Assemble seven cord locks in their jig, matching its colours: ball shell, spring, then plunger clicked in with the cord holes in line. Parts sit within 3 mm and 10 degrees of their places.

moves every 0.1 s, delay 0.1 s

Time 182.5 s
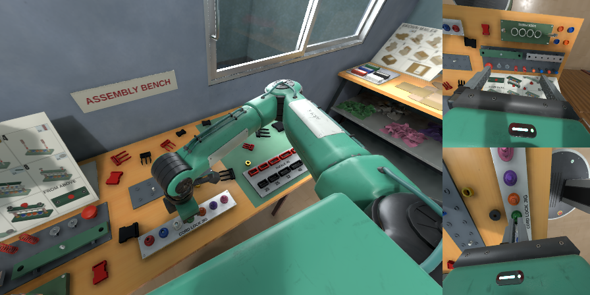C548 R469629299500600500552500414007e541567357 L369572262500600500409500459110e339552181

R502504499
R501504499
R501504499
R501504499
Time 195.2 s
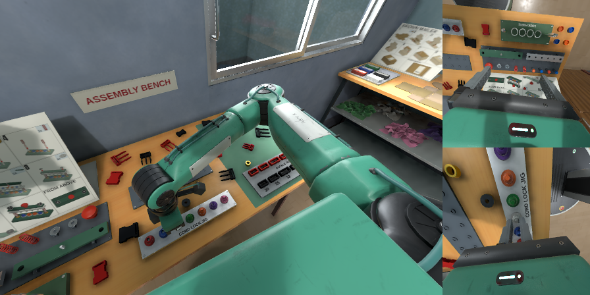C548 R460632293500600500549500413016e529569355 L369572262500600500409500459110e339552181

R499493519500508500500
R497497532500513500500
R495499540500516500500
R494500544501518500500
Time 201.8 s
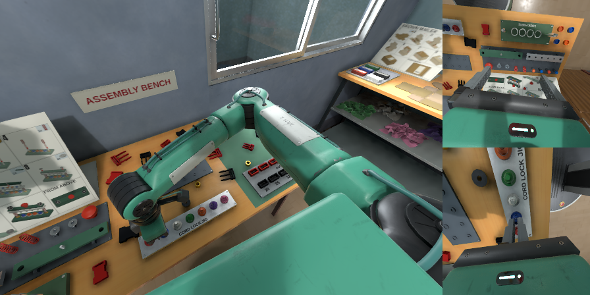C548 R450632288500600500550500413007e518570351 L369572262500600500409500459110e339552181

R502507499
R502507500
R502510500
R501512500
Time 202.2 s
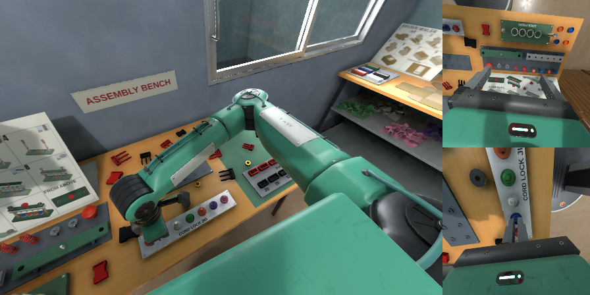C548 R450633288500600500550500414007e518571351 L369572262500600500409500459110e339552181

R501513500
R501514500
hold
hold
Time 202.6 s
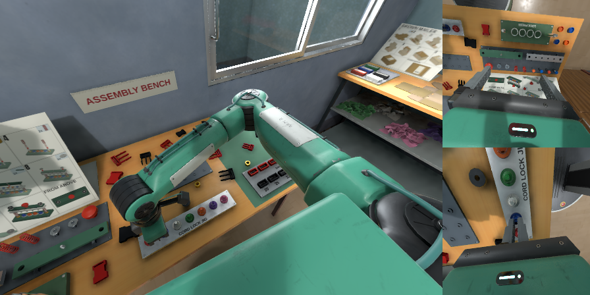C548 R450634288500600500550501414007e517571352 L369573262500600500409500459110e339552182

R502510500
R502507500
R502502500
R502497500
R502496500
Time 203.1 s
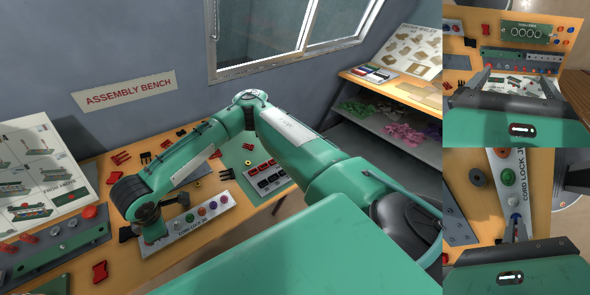C548 R450634288500600500550500414007e518571351 L369572262500600500409500459110e339552181

R502495500
hold
hold
hold
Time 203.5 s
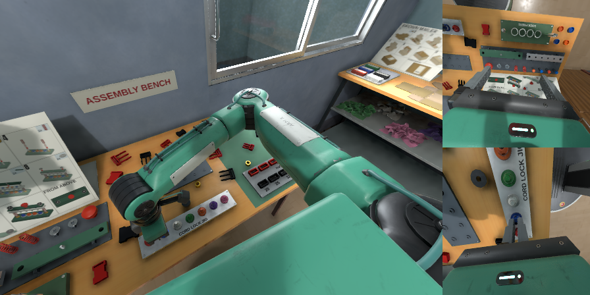C548 R451632288500600500550500413007e518570351 L369572262500600500409500459110e339552181

R501502499
R501504499
hold
R501501500500499500510
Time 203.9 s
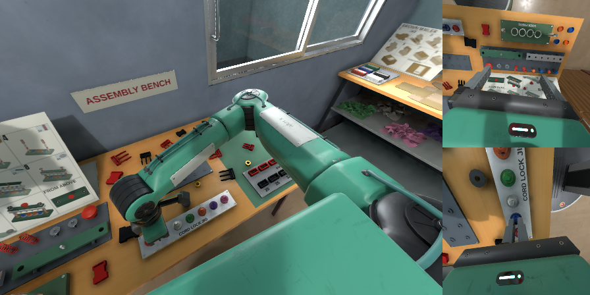C548 R451633288500600500550500413007e518571351 L369572262500600500409500459110e339552181

R501500500500499500509
hold
hold
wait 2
R501495500
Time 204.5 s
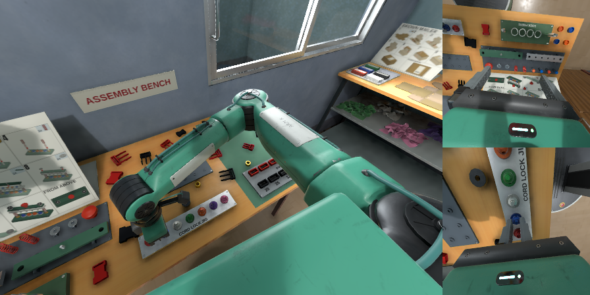C548 R451634288500600500551500414016e518571351 L369572262500600500409500459110e339552181

R501490500
R502489503500499500500
R504491510500497500500
R509494526500493500500
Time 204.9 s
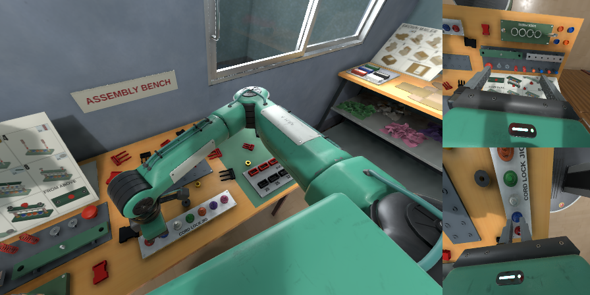C548 R451630289500600500552500415016e518569352 L369572262500600500409500459110e339552181

R513497541500488500500
R515499550500486501500e543490511
R516500553500485501500e544490509
R515500552500485500500e539491506
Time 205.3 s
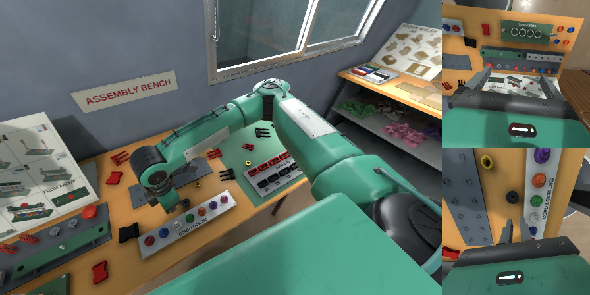C548 R456629307500600500566500425016e532566355 L369572262500600500409500459110e339552181

R515500553500484500500
R515499554501484500500
R516500553501485500500
R515500551500485500500
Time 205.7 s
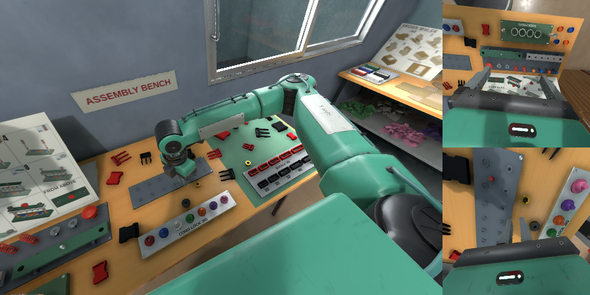C548 R462629330500600500582500442016e549563357 L369572262500600500409500459110e339552181

R514502548500486500500
R511505537501489500500
R508508524501493500500
R505508512500496500500
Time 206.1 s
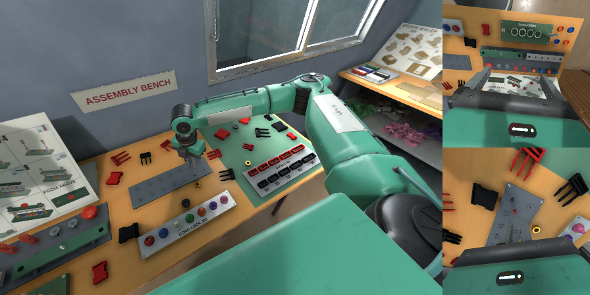C548 R467631349500600500591500458016e559562357 L369572262500600500409500459110e339552181

R502506504
R501503500
R501501500
hold
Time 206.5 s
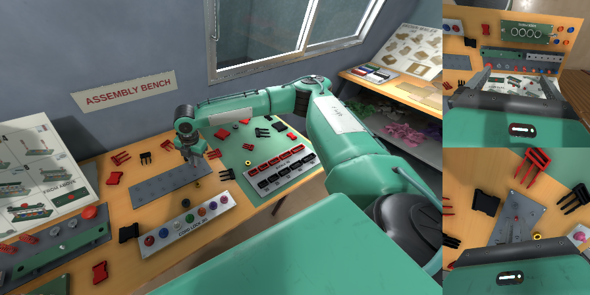C548 R468633351500600500592500460016e560564357 L369572262500600500409500459110e339552181

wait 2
R501501499
R501504499
R501506500
R501507500e497502500
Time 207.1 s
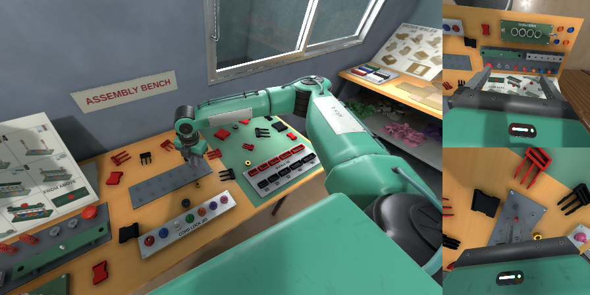C548 R468634351500600500592500460016e560564357 L369572262500600500409500459110e339552181

R502505499e499501500
R502502499e499501500
Re499501500
R501500500
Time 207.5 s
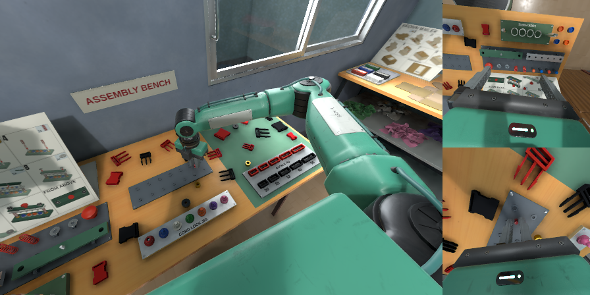C548 R468637351500600500592500460016e560565357 L369572262500600500409500459110e339552181

R501499500500500500484
hold
hold
hold
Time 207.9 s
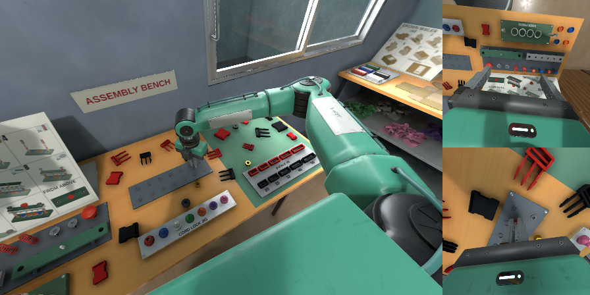C548 R468637351500600500592500460007e560565357 L369572262500600500409500459110e339552181

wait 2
R501494499
R500488499
R499480495500501501500
R497475488500503500500
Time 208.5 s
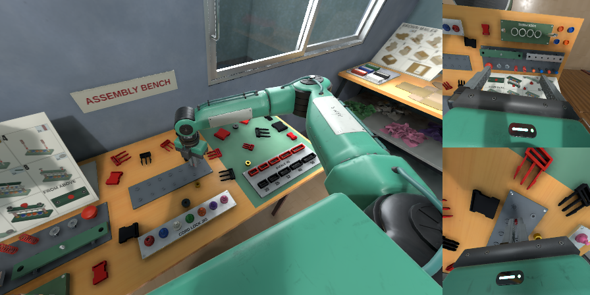C548 R468634351500600500592500460007e560564357 L369572262500600500409500459110e339552181

R491479473500507500500
R485488458500511500500e475495501
R482495450500513500500e469498501 Le500499502
R481498448500514500500
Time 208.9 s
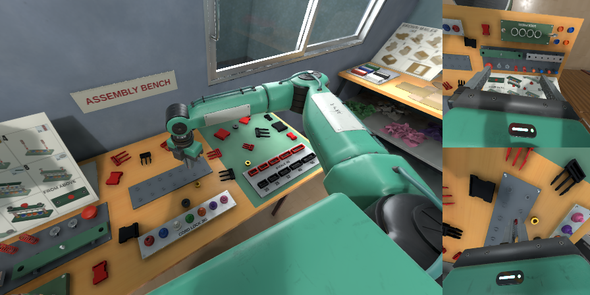C548 R464627340500600500587500451007e555561357 L369573262500600500409500459110e339552180

R482500448500514500500
R481498447500514500500
R481499447500514500500
R481499447500515500500
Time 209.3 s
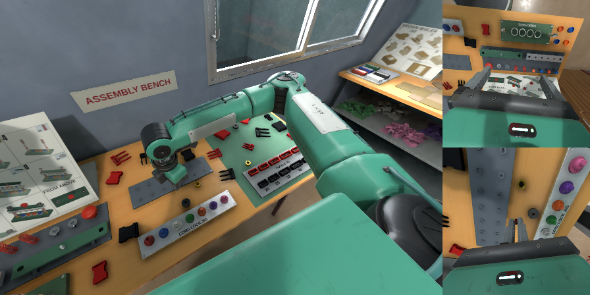C548 R455626318500600501575500434007e539561357 L369572262500600500409500459110e339551181

R482500448500514500500
R482500450500514501500e457504488
R484500455499512501500
R487500462499510500500
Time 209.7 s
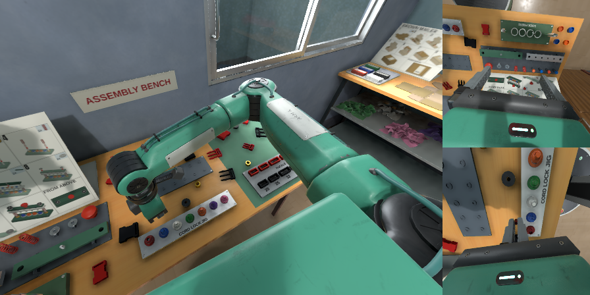C548 R447626295500600501560501420007e519564352 L369572262500600500409500459110e340551181

R491502472500508500500
R495504483500505500500
R498504492
R500503497
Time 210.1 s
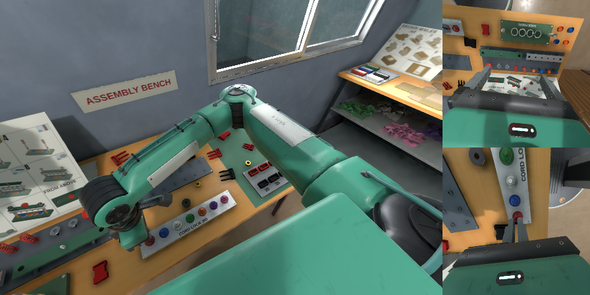C548 R442628283501600501550500413007e508566348 L369573262500600500409500459110e340551181

R501502499500500501500
hold
hold
hold
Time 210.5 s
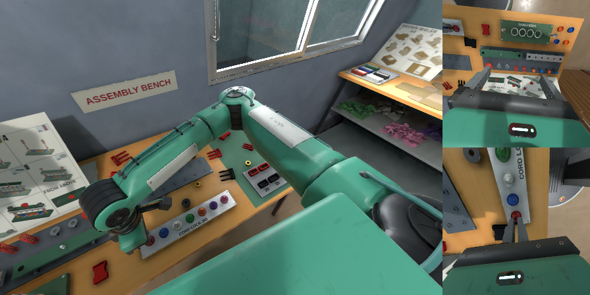C548 R441629282500600500549500413007e507567347 L369572262500600500409500459110e340551181

R501500500
R501502500
R501504500
R501504500
R502504500
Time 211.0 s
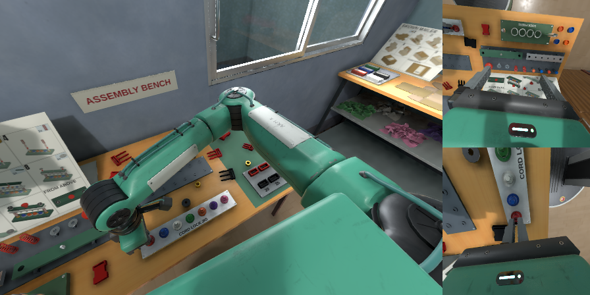C548 R441630283500600500549500413007e507568347 L369573262500600500409500459110e340551181

R502504499
R501504499
R501505499
R501506500
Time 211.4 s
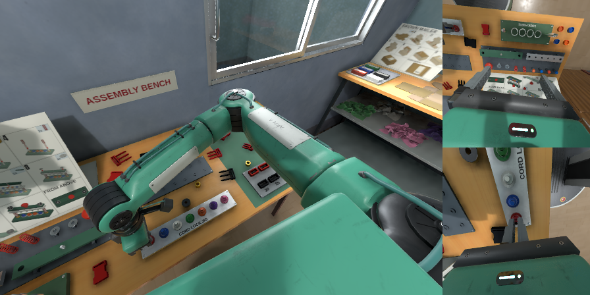C548 R442632283500600500549500413007e508569347 L369572262500600500409500459110e340551181

R501507500
R501509500
R501512500
R501512500
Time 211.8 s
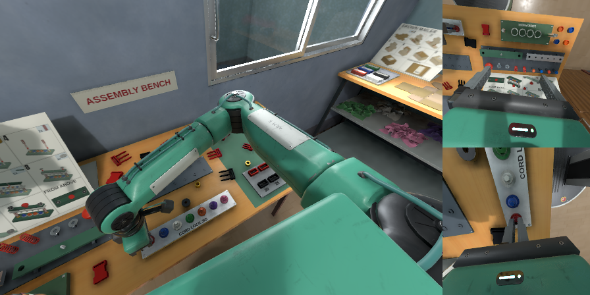C548 R441634283499600500549501413007e507570347 L369573262500600500409500459110e339551181

R501513500
hold
hold
R502510500
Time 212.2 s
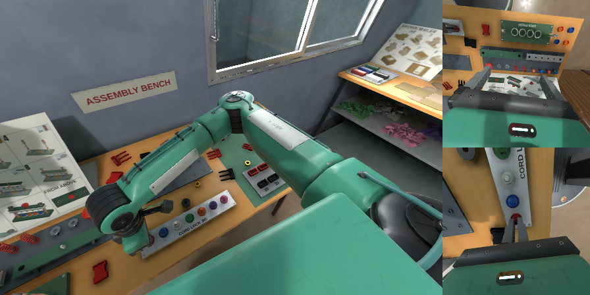C548 R441634283499600500549501413007e507570347 L369573262500600500409500459110e339551181

R502507500
R502502500
R502498500
R502496500
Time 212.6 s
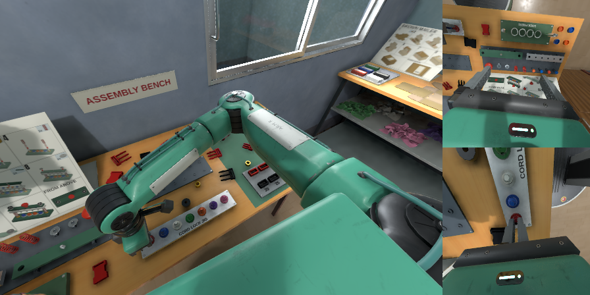C548 R441634283500600500549500413007e508570347 L369573262500600500409500459110e339551181

R502495500
hold
hold
hold
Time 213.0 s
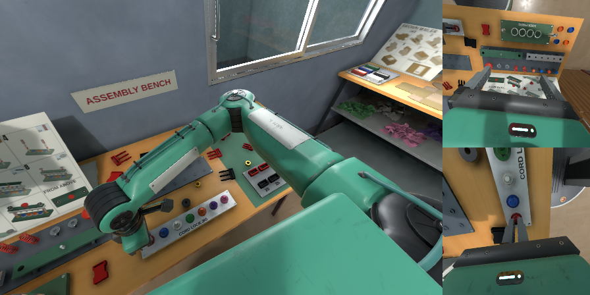C548 R442632283500600500549500413007e508569347 L369572262500600500409500459110e339551181

R501501499
R501503499
hold
R501501500500500500510
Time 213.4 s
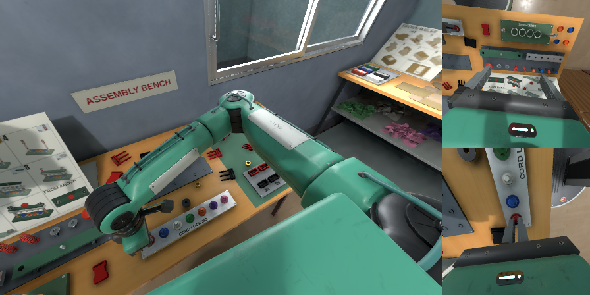C548 R441633282500600500549500413007e508570347 L369572262500600500409500459110e340551181

R501500500500500500509
hold
hold
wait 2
R501494499
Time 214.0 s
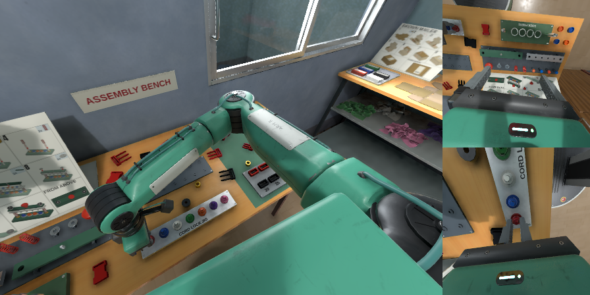C548 R441633283500600500549500413016e508570347 L369572262500600500409500459110e340551181

R501487499
R501475500
R500464503500500500540
R494458511500500500540e503473504
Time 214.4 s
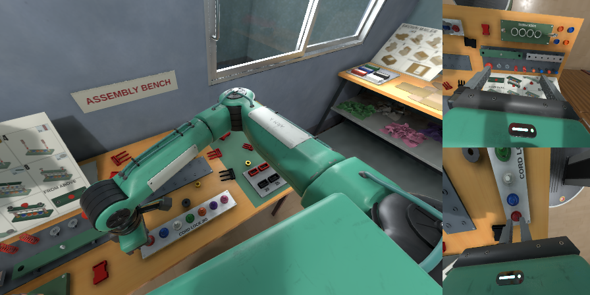C548 R441628282500600500549500413016e508567347 L369572262500600500409500459110e340551181

R489458519500500500538
R486461525
R486466526
R490475519
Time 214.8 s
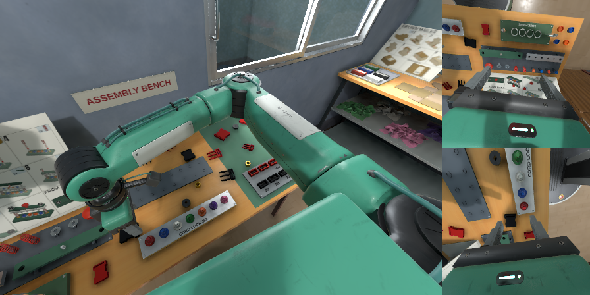C548 R437611290500600500549500413060e509557349 L369573262500600500409500459110e340551181

R495487509
R499495503
hold
hold
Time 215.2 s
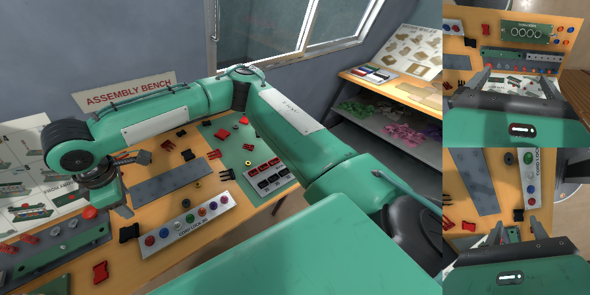C548 R434604295500600500549500413060e510553349 L369573262500600500409500459110e340551181

hold
R501499500
hold
R501499499
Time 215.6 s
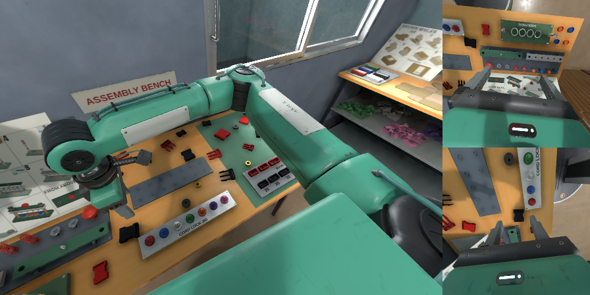C548 R434604295500600500549500413060e510553349 L369573262500600500409500459110e340551181

hold
hold
hold
hold
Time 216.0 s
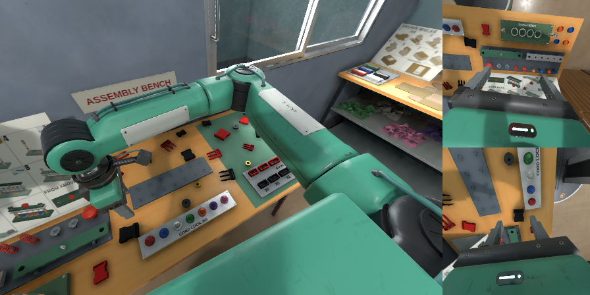C548 R434604295500600500549500413060e510553349 L369573262500600500409500459110e340551181

done
